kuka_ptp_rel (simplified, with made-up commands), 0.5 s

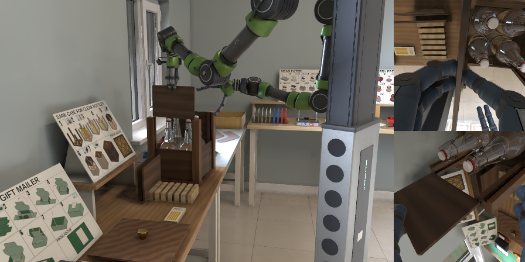R joints -8 -4 108 72 -29 128, 599 -23 1170, 55 61 -56, -61 -17 -78, 126, tips 0 -75 145, 12 74 146, -12 74 146. L joints -6 44 78 30 -102 131, 698 114 1249, -4 8 -100, 40 -91 -9, 1, tips 0 10 145, 12 -9 146, -12 -9 146. Torso joints 829. Base. Camera -610 1333 1414, 67 -71 -21, -73 -69 -1

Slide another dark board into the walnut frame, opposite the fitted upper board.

L: PTP_REL {A1 0.03, A2 -0.74, A3 -0.65, A4 -0.13, A5 1.19, A6 -0.74}
L: GRIP(0.0)
